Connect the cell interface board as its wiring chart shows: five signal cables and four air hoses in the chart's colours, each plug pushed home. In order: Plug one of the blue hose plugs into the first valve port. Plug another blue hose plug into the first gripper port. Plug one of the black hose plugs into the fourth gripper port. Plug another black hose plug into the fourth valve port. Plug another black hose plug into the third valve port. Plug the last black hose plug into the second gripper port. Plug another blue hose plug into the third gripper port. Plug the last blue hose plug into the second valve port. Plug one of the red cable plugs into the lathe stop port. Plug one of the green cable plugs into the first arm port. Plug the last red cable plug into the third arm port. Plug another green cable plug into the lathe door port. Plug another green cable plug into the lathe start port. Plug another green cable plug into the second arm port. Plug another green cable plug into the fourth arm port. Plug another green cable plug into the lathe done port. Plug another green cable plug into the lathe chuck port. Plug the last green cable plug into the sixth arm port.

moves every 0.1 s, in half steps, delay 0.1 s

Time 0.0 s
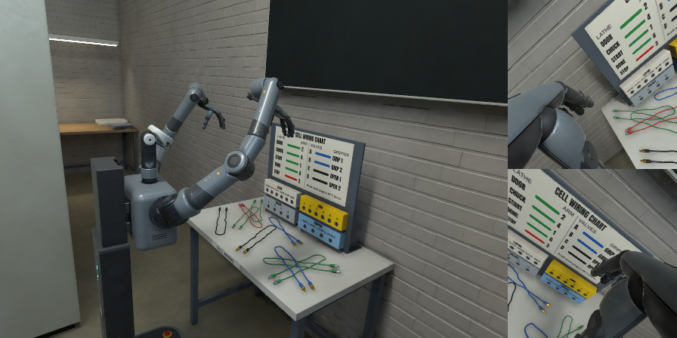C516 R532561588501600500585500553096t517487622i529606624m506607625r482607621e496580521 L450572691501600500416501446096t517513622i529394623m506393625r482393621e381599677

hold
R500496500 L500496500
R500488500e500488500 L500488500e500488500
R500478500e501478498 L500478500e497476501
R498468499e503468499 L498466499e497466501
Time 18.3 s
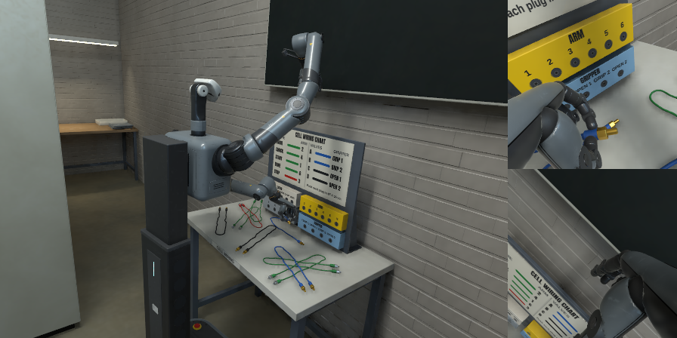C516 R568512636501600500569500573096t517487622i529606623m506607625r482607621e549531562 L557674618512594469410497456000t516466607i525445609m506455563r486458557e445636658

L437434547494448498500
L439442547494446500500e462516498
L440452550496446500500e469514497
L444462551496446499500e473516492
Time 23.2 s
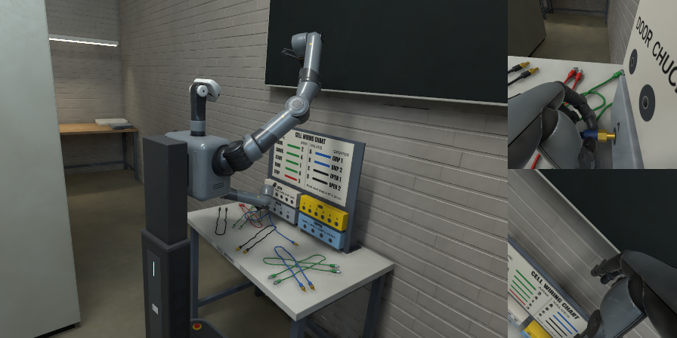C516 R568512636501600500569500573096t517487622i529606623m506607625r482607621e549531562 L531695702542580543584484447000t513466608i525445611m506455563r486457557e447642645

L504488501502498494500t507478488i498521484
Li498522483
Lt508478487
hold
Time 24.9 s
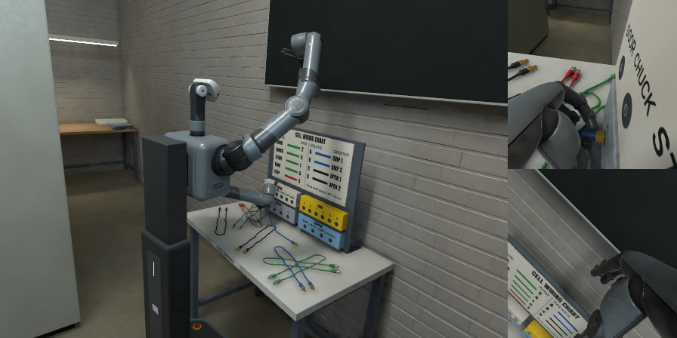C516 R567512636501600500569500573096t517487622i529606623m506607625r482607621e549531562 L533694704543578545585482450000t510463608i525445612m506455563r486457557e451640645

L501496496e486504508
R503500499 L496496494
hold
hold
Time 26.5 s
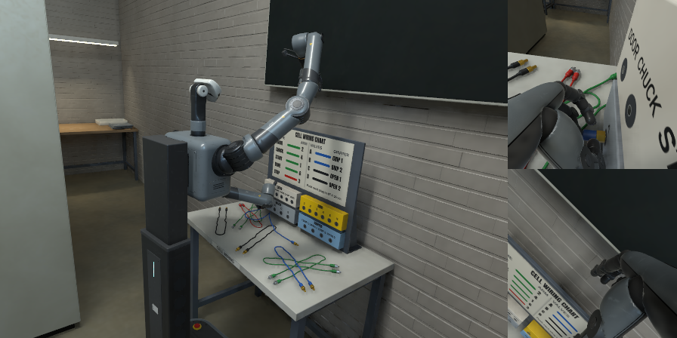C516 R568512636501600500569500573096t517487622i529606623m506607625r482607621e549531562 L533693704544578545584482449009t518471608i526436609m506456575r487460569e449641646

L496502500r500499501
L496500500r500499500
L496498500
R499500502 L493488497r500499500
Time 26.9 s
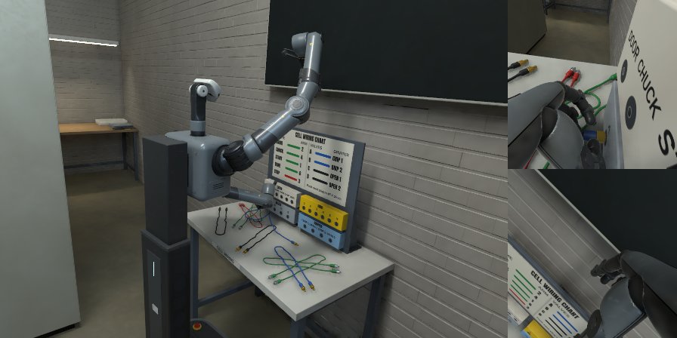C516 R568512636501600500569500573096t517487622i529606623m506607625r482607621e549531562 L533692704544578545584482449008t518471608i525436609m506456575r487460569e449641646

L484474492r500499499
L473460481
L460450472r500500499
L440448460502502501500r500501499
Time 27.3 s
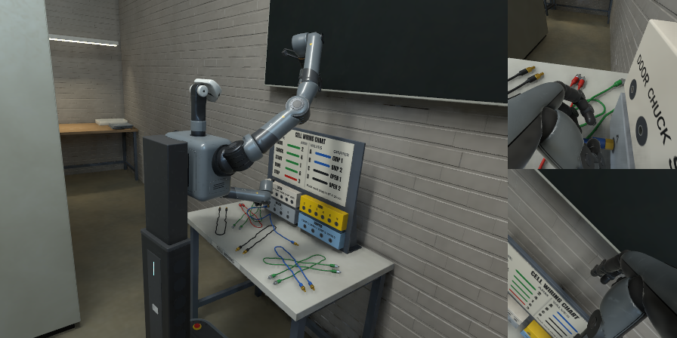C516 R568512636501600500569500573096t517487622i529606623m506607625r482607621e549531562 L529686701545578545584481449008t518471608i525436609m506456575r487459568e444643647

L423450455503502503500e424530492
L412450468505508508500e417526494
L406446489509514514500e415526476
L401444513514520520500e416526461
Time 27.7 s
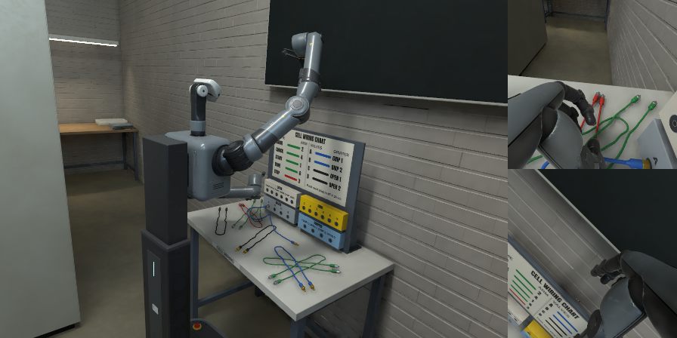C516 R568512636501600500569500573096t517487622i529606623m506607625r482607621e549531562 L512675693544578545582486444008t518471608i525436609m506456575r487460567e428650645

L397442529519524524500e408512482
L396442537520526527500
L394444541520528527500
L394452543515528527500e377466530
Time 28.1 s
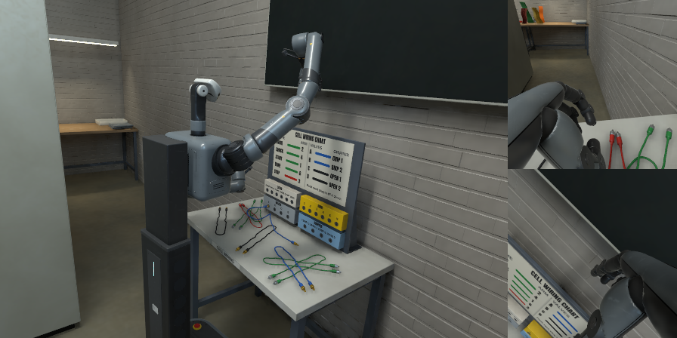C516 R568512636501600500569500573096t517487622i529606623m506607625r482607621e549531562 L489662699538579547570508429008t518471608i525436609m506456575r487460567e407652642

L391458544513528528500e372450526
L391464544511530528500e365436517
L389470543508532529500e363418505
L387478544505532532500e367402494
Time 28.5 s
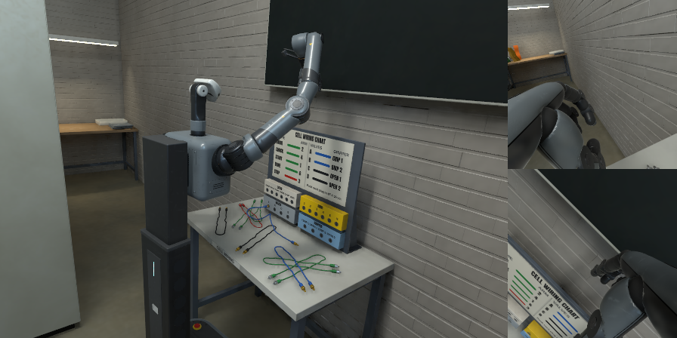C516 R568512636501600500569500573096t517487622i529606623m506607625r482607621e549531562 L465653709532583546548528417008t518471608i525436609m506456575r487460567e379642647

L387486544502530533500e378386483
L387492544500530532500
L391494544499530532500
L407496537498526527500
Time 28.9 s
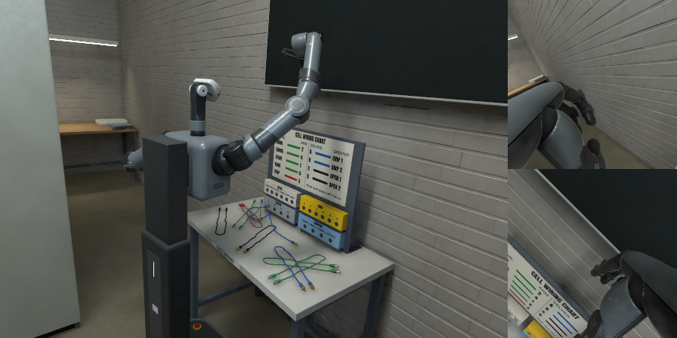C516 R567512636501600500569500573096t517487622i529606623m506607625r482607621e549531562 L440651719522589540519537409008t518471608i525436609m506456575r487460567e353618644

L427496528498520521500
L459498517499510513500
hold
L499500502
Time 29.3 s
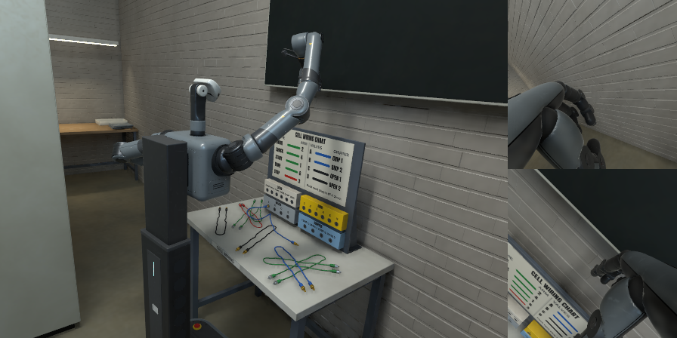C516 R567512636501600500569500573096t517487622i529606623m506607625r482607621e549531562 L427650724515592537502537407008t518471608i525436609m506456575r487460567e343603637

hold
R501504498
R504524484501500496500
R510550469504500491500
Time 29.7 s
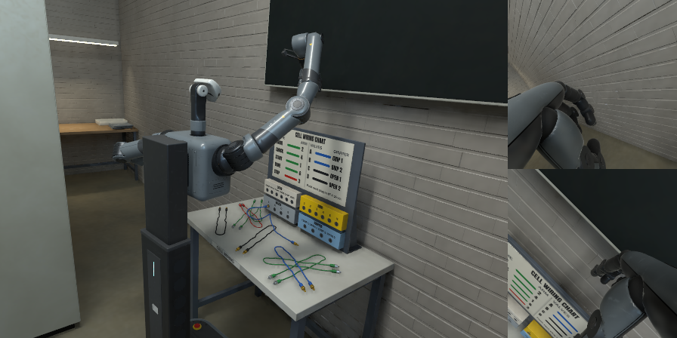C516 R568513636501600500569499573096t517487622i529606623m506607625r482607621e549532562 L427650724515592537503537407008t518471608i525436609m506456575r487460567e344603637

R519578456505500487500e549556416
R523596445505500487500 Le499496502
R523602440503498486500
R520602443504498484500
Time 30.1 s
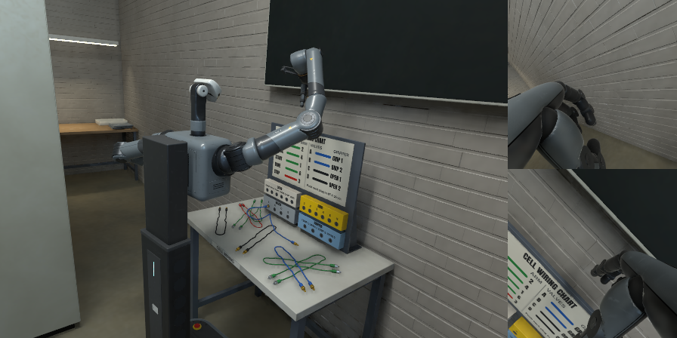C516 R572531626512599503568490573096t517487622i529606623m506607625r482607621e559543545 L428650724515592537503537407008t518471608i525436609m506456575r487460567e343603637

R518602447506500485500
R516602446505500487500
R520602443503500486500
R522602444502500488500
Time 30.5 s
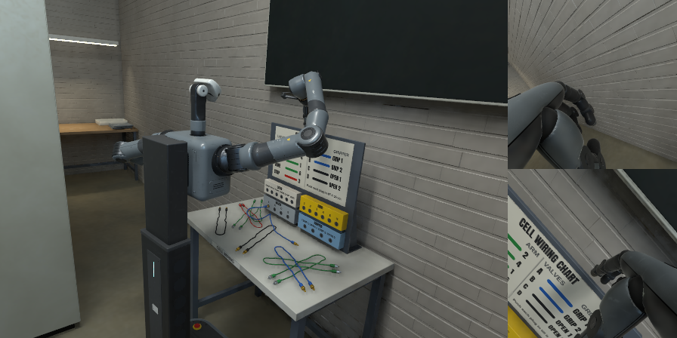C516 R577554614523597507566479572096t517487622i529606623m506607625r482607621e558554519 L428650724515592537503537407008t518471608i525436609m506456575r487460567e343603637

R522602444504498491500
R521602446503498493500
R521600446502500494500e408482426
R523600447504500495500e419488448
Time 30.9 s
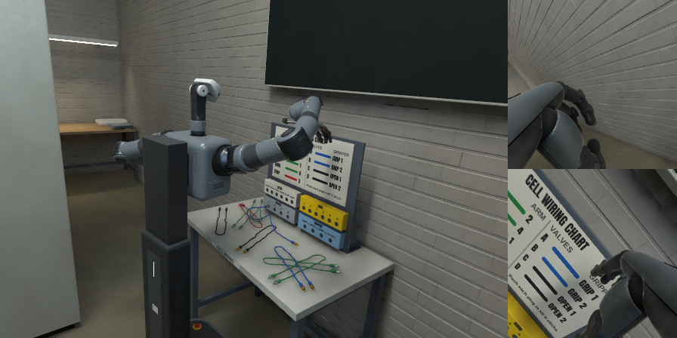C516 R582576602531595509563473573096t517487622i529606623m506607625r482607621e540552495 L428650724515592537503537407008t518471608i525436609m506456575r487460567e343603637

R525602445
R525604445501500498500
R525602445
R523602445502500501500
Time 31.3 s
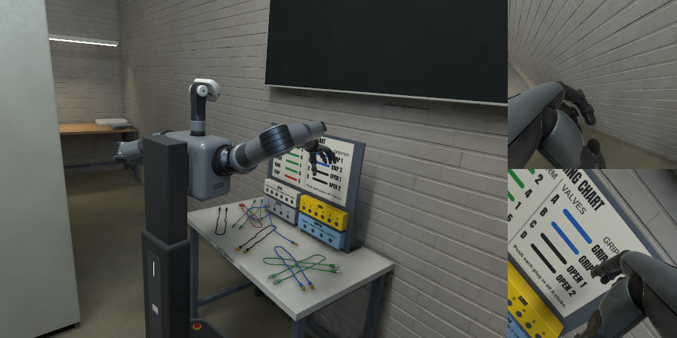C516 R587599590533594510562470572096t517487622i529606623m506607625r482607621e525549487 L428650724515592537503537407008t518471608i525436609m506456575r487460567e343603637

R523602447501498503500
R523602447500498504500e500500500
R525602445500500506500e512504502
R527602446500500506500e523506507
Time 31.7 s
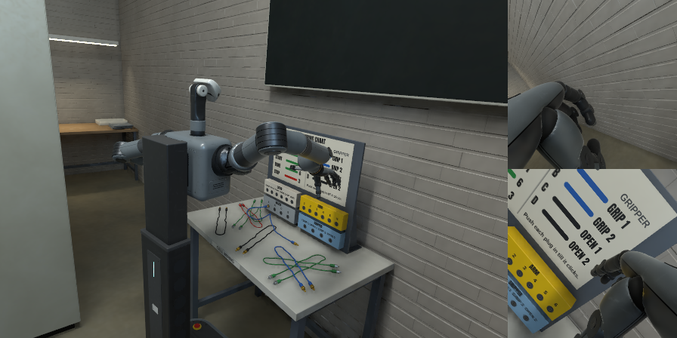C516 R591621579531594512562471573096t517487622i529606623m506607625r482607621e521547486 L427650724515592537503537407008t518471608i525436609m506456575r487460567e343603637

R525602445500500506500
R523600447500500506500
R520584454499500504500
R516564465499500504500
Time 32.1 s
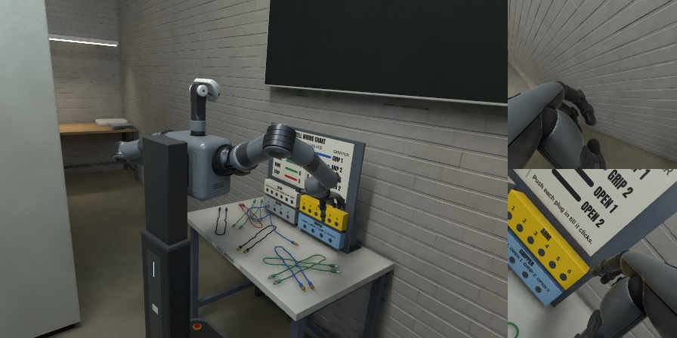C516 R596643567526596512563474573096t517487622i529606623m506607625r482607621e527549488 L428650724515592537503537407008t518471608i525436609m506456575r487460567e343603637

R507534481
hold
R500498500
R500498500
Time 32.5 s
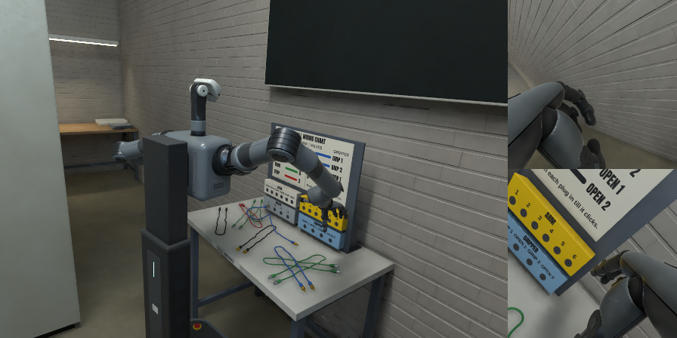C516 R598650563525596511563475573096t517487622i529606623m506607625r482607621e530552488 L428650724515592537503537407008t518471608i525436609m506456575r487460567e343603637

hold
L502500501500502500500
L504500501
L506498502501504498500
L509498504499508497500e500490506
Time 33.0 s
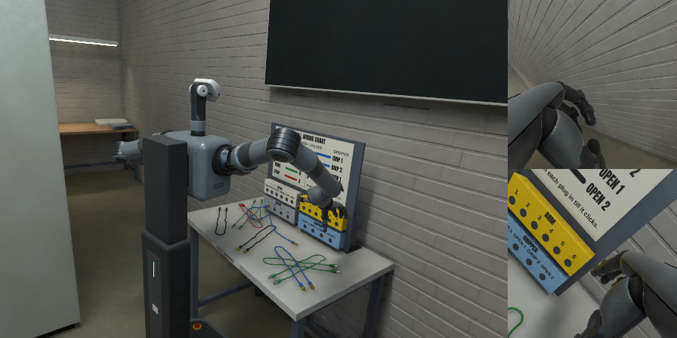C516 R598650563525596511564475573096t517487622i529606623m506607625r482607621e530552488 L428650724515592537502537407008t518471608i525436609m506456575r487460567e344603637

L511498504499512497500e499484508
L517496506499514497500e498484510
L521496506498516495500e500484511
L524496505498518495500e500484511
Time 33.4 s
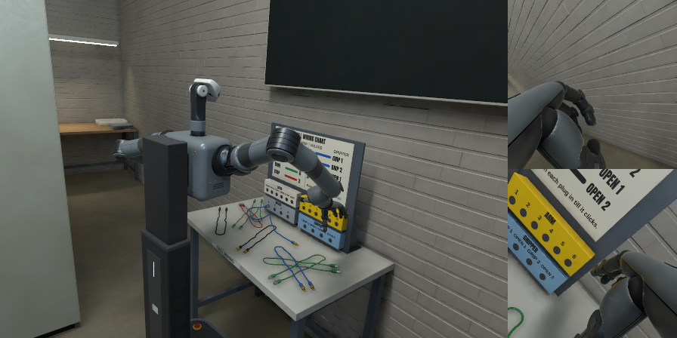C516 R598649563525596511564475573096t517487622i529606623m506607625r482607621e530552488 L431649725520592535495536407008t518471608i525436609m506456575r487460567e343600639

L526492506498520495500e501482513
L530490505497522492500e502474518
L535486505497526492500
L537482504497528490500
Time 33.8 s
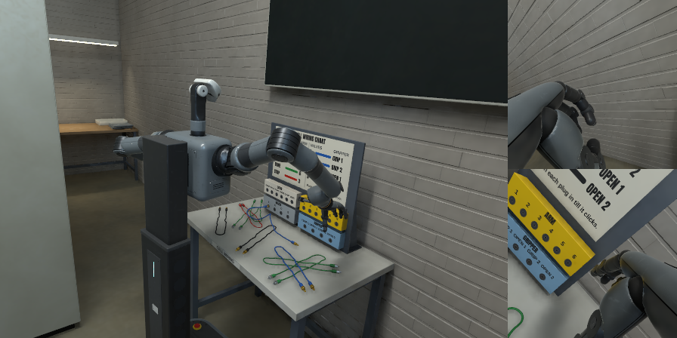C516 R598649563525596511564475573096t517487622i529606623m506607625r482607621e530552488 L437648726529591529483535408008t518471608i525436609m506456575r487460567e344596642

L540478501496530488500e504472519
L542474497496532488500e508466524
L545468494495534485500e507466522
L549460491496536483500e508466523
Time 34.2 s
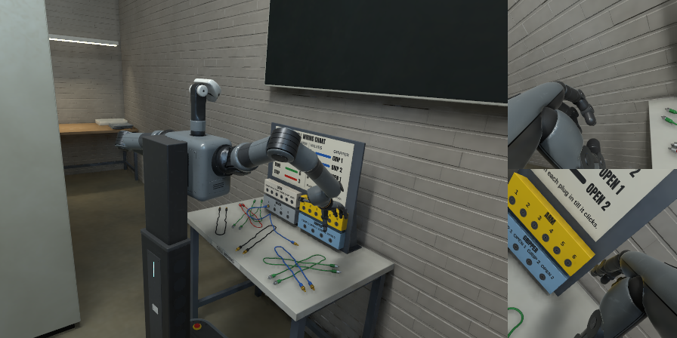C516 R598650563525596511564475573096t517487622i529606623m506607625r482607621e530552488 L447643725541589519465534413008t518471608i525436609m506456575r487460567e345589647

L550454487496538481500e513464527
L552448481497540480500
L554442476500542478500
L557434468500546477500
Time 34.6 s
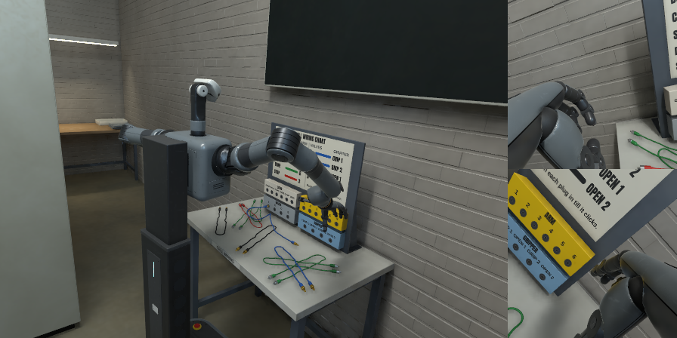C516 R598649563525596511564475573096t517487622i529606623m506607625r482607621e530552488 L458633722556583502446538425008t518471608i525436609m506456575r487460567e348581653

L559430458503550475500
L554440450510554478500
L543470450520548488500e525500531
L532502456524536499500e519516524
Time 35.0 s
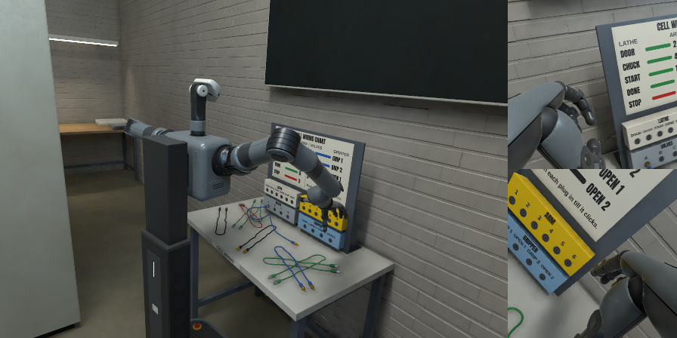C516 R598649563525596511564475573096t517487622i529606623m506607625r482607621e530552488 L471619712566573482429551451008t518471608i525436609m506456575r487460567e353575660

L526524465524528505500e512522520
L523536468525524507500e514526520
L525540469527522508500e512526520
L528540466527522508500e517522522
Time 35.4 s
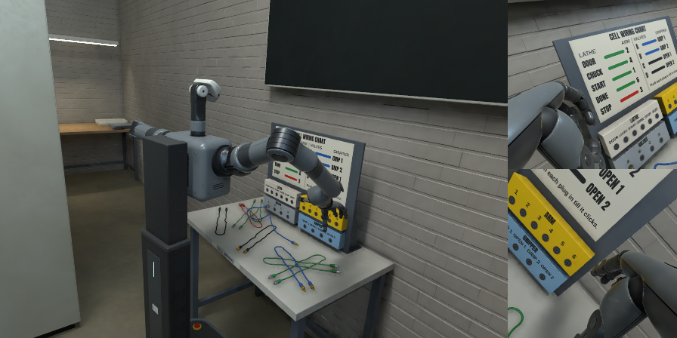C516 R598649563525596511564475573096t517487622i529606623m506607625r482607621e530552488 L477623704559578482420556479008t518471608i525436609m506456575r487460567e357579665

L531540465529524509500e520520525
L531540463531526508500e525518525
L531538463531526508500e526516527
L530538462531528508500
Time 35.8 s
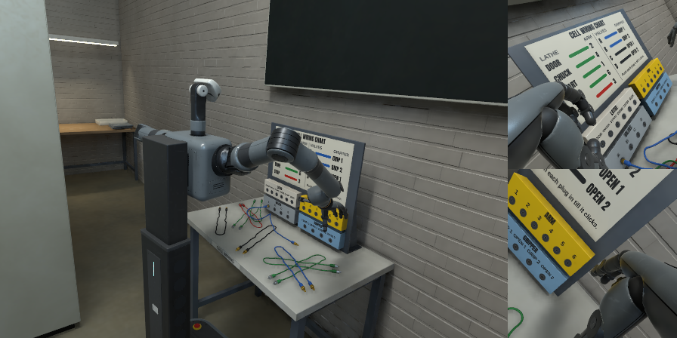C516 R598649563525596511564475573096t517487622i529606623m506607625r482607621e530552488 L483632696552585490415552506008t518471608i525436609m506456575r487460567e361584670

L530538462531530508500
L528538461533530508500
L525538463535530509500e534498528
L522538466535532509500e538488530
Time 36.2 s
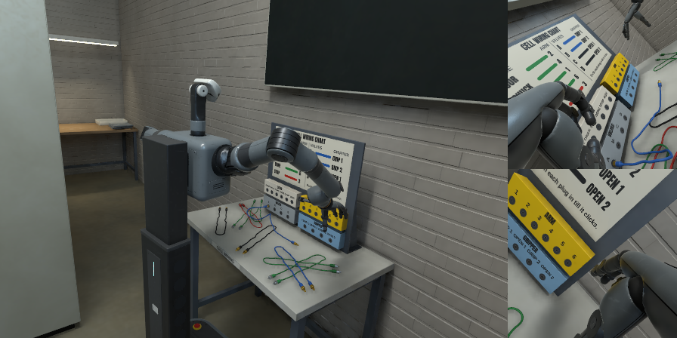C516 R598649563525596511564475573096t517487622i529606623m506607625r482607621e530552488 L490641689545589502417542536008t518471608i525436609m506456575r487460567e368587675

L520534469535532509500e537490527
L517534472536532507500e537490525
L511534476538532508500e537486525
L507532481538532508500e536482523
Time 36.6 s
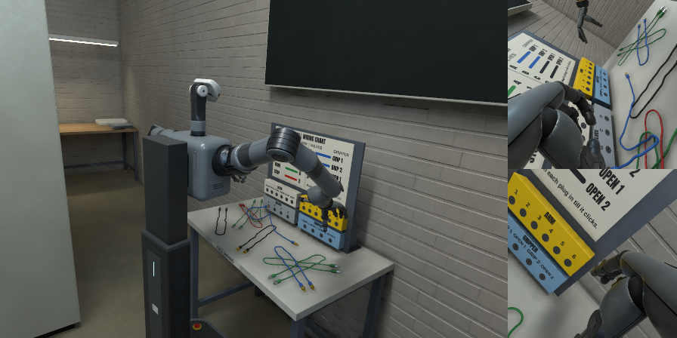C516 R598649563525596511564475573096t517487622i529606623m506607625r482607621e530552488 L494649682542589516427523564008t518471608i525436609m506456575r487460567e376585681

L504530489537534510500e537478521
L501528492539536511500e538474519
L495526492541540511500e535472516
L487524491543548512500e535466514
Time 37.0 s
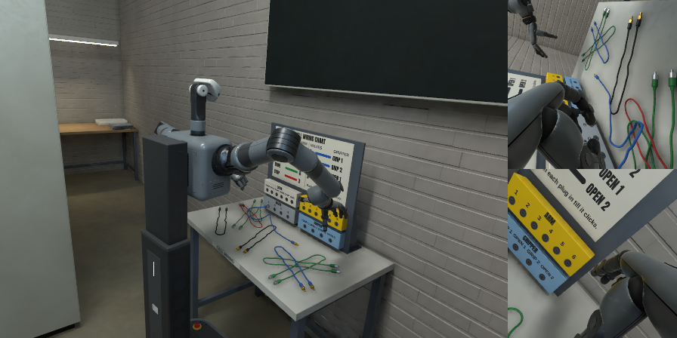C516 R598649563525596511564475573096t517487622i529606623m506607625r482607621e530552488 L495656680542585532445496584008t518471608i525436609m506456575r487460567e384581686

L476520491545558517500e530466511
L467516492547568522500e531466510
L455514494548578527500e529464507
L447510499548588531500e530462505
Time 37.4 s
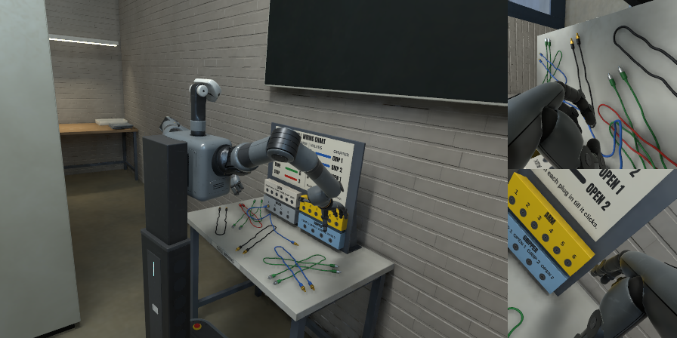C516 R598649563525596511564475573096t517487622i529606623m506607625r482607621e530552488 L491660678548578541487461591008t518471608i525436609m506456575r487460567e391574688

L441504507548592538500e533462504
L440496518544588543500e529464503
L441488526538582545500e528468500
L445480532536576546500e522468500
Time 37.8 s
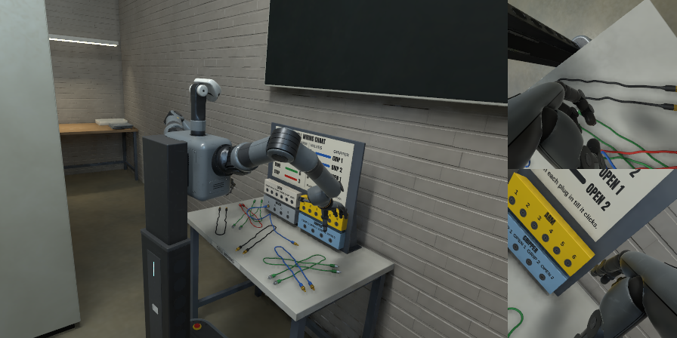C516 R598649563525596511564475573096t517487622i529606623m506607625r482607621e530552488 L479662680554577534553438558008t518471608i525436609m506456575r487460567e396566689

L448474534532568545500e520470497
L454470536528560543500e523472496
L458466537527552542500e519474496
L462464537525544542500e519476496
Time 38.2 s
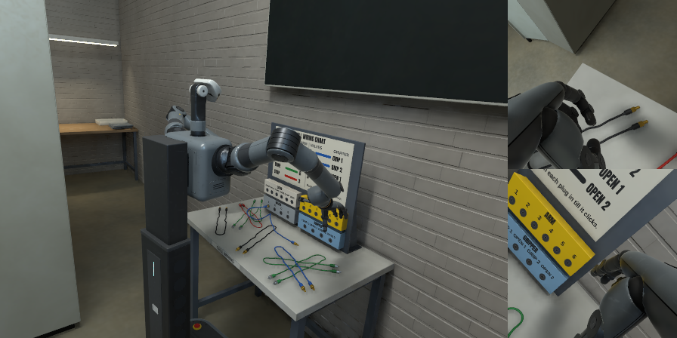C516 R598650563525596511564475573096t517487622i529606623m506607625r482607621e530552488 L467657687544586528588453505008t518471608i525436609m506456575r487460567e400559688

L468464533521538540500e519478496
L473464530520532538500
L477464527518528532500
L478468524515522529500
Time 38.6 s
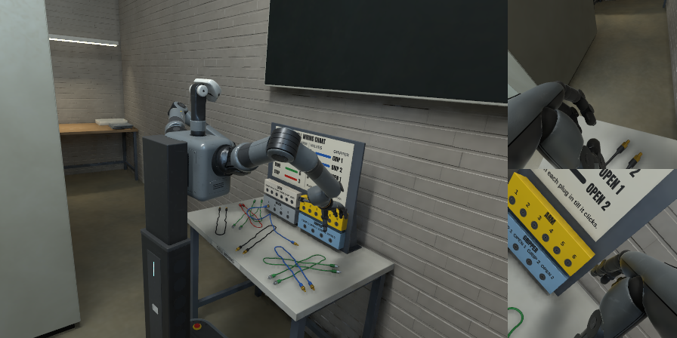C516 R598650563525596511564475573096t517487622i529606623m506607625r482607621e530552488 L459649695527591532594483471008t518471608i525436609m506456575r487460567e402554687

L482470519512516524500
L485476516509512521500
L489480513509510516500
L493486508506508511500
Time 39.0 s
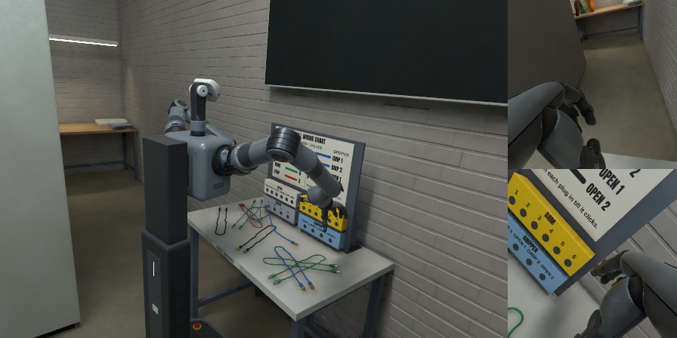C516 R598649563525596511564475573096t517487622i529606623m506607625r482607621e530552488 L455642700515591538590503457008t518471608i525436609m506456575r487460567e403551686

L496490505503504508500
hold
hold
hold
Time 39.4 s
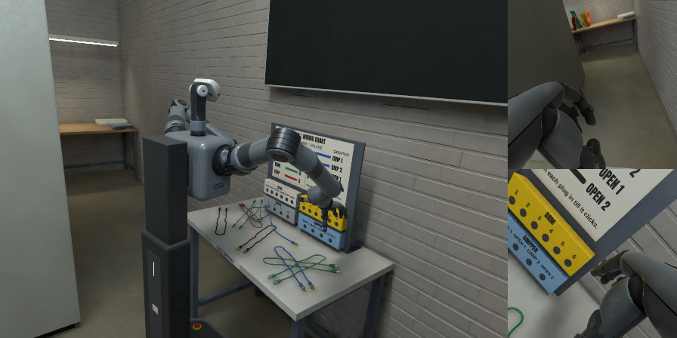C516 R598649563525596511564475573096t517487622i529606623m506607625r482607621e530552488 L454640701511591540588510454008t518471608i525436609m506456575r487460567e403550685

B500500495
B500500485
B500500472
R501500496 L503500499 B500500459
B500500448
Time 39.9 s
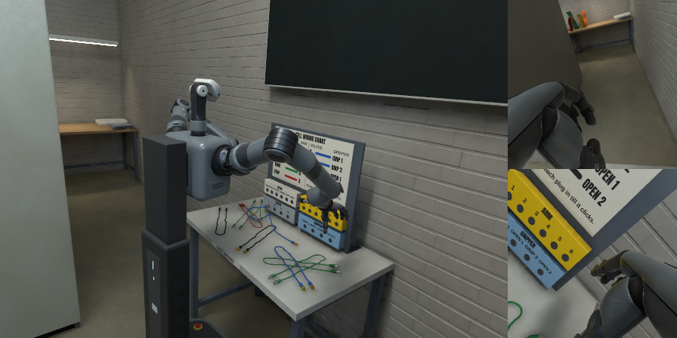C516 R597649557525596510566475571096t517487622i529606623m506607625r482607621e527552485 L459640701512591539586510451008t518471608i525436609m506456575r487460567e408550687

B500500440
R499500497 L501498498 B500500433
L501498498 B500500428
B500500424
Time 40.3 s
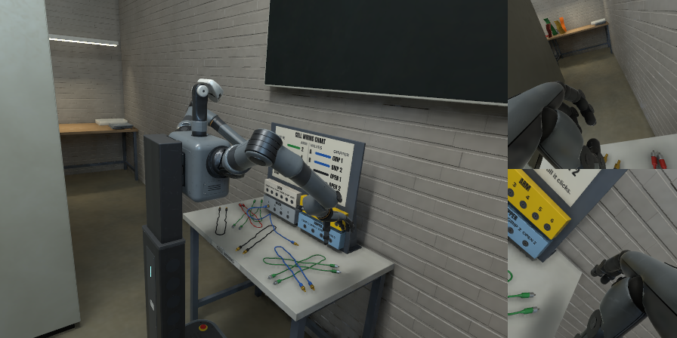C516 R594649530527596506578475558096t517487622i529606623m506607625r482607621e511552471 L482640695519591537577510437008t518471608i525436609m506456575r487460567e430550691

R499500497 B500500423
L500500500 B500500423
B500500425
B500500431
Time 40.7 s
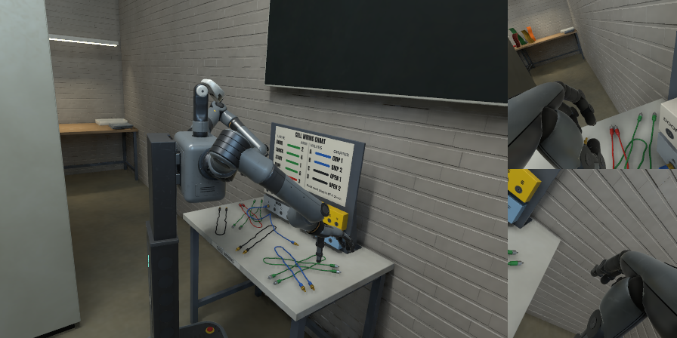C516 R581649495527596499589475539096t517487622i529606623m506607625r482607621e488552457 L511640682527591532560510421008t518471608i525436609m506456575r487460567e459550690

B500500438
B500500447
R501500503 B500500456
B500500468
